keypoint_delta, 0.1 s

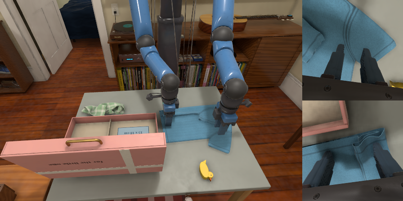R 68 646 576, -1 100 4, -5 -4 100, 72. L 289 610 474, 0 100 0, 6 0 -100, 32. Base. Camera 662, -1 68 74, 100 2 0

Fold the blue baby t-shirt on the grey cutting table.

R500502502500501496499500505 L500500500 B500500500
